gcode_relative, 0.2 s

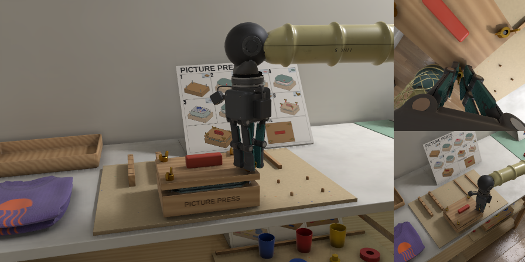R 675 29 113, -1 0 -100, 40 -92 0, 14. Base. Camera -13 318 376, 93 -25 -26, -26 -96 -4

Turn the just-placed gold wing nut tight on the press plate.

G91 G1 X0.0 Y-0.4 Z-0.1 A-0.5 B-0.4 C-22.5 S11.0
